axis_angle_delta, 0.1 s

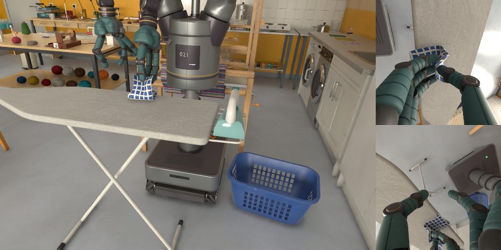R 376 -371 995, 1 1 -100, -85 53 0, 60, tips 0 -46 232, 37 164 207, 0 43 235, -37 164 207. L 538 -126 980, 43 3 -90, 90 5 43, 0, tips 0 10 228, 37 -13 234, 0 -18 233, -37 -13 235. Camera 1642 345 1340, -87 -19 -46, -23 97 3

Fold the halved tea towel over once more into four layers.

right position: 0.0 0.0 0.0; gripper: 6.0; thumb: 0.0 0.0 0.0; index: 0.0 0.0 0.0; middle: 0.0 0.0 0.0
left position: -0.9 -0.1 -0.7; rotation: 0.10 -0.99 0.00 3.1; thumb: 0.0 -1.1 -0.5; index: 0.0 0.0 0.0; middle: 0.0 1.5 -0.6; ring: 0.0 0.0 0.0
